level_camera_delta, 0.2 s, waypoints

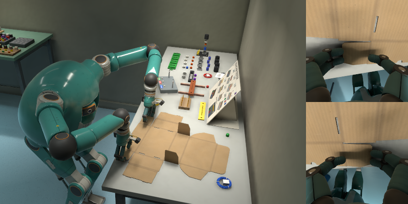R -99 928 1009, 6 99 12, -33 14 -93, 53, tips 0 -33 130, 12 37 132, -12 37 132. L 4 925 1288, -4 99 -12, -33 -13 -93, 53, tips 0 33 129, 12 -36 132, -12 -37 132. Base. Camera 943, 2 53 85, 100 -3 0

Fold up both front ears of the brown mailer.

R504480509505500498485t500501500i500491498m500492499 L497481491495500501485t500499500i500509498m500509498 B500500500
